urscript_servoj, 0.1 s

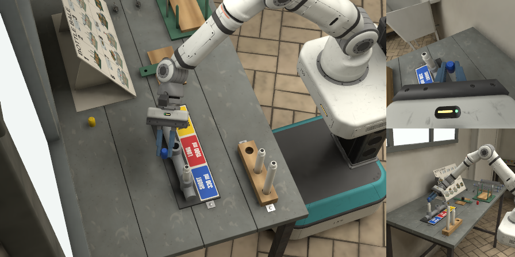R joints 1 41 97 81 50 53, 706 155 124, 36 75 -56, 90 -44 0, 20. Torso joints 499. Base. Camera 937 976 1617, -19 -49 -85, -94 34 1
servoj([0.0195, 0.7075, 1.7008, 1.4180, 0.8647, 0.9279])
rq_move(209)
set_torso([0.499])
set_base([0.000, 0.000, 0.0000])

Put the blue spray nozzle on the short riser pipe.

servoj([-0.0258, 0.5814, 1.8468, 1.5859, 0.7241, 0.9143])
rq_move(255)
set_base([0.000, 0.000, -0.0001])
